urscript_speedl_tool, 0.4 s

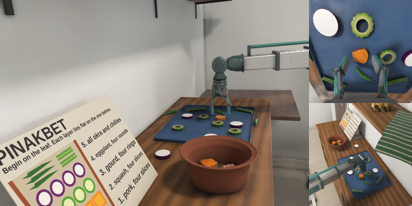R 285 407 1237, 1 100 0, -96 0 28, 63. Base. Camera 447, -2 26 96, 100 8 0

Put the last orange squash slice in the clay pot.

speedl(in_tool([0.000, 0.001, 0.027, 0.00, 0.00, 0.00]), a=5)
rq_move(87)
set_base([0.000, 0.000, 0.000])
